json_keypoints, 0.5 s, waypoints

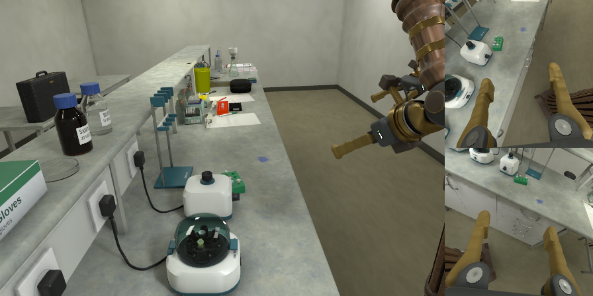R 375 -50 240, 46 74 -49, 85 -52 2, 100. L 252 422 276, 75 -31 -59, -28 -95 14, 100. Camera 2 1026 533, 69 -61 -40, -68 -74 -5
{"right": {"points": [320.0, -139.0, 299.4, 324.2, -19.2, 239.2, 426.6, -81.7, 241.6]}, "left": {"points": [162.3, 458.9, 346.5, 234.9, 364.7, 284.5, 269.0, 478.5, 267.5]}}

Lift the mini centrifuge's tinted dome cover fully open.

{"right": {"points": [319.8, -138.9, 251.3, 324.3, -19.1, 191.1, 426.6, -81.8, 193.7]}, "left": {"points": [162.3, 459.0, 298.3, 234.9, 364.7, 236.5, 269.0, 478.5, 219.4]}}
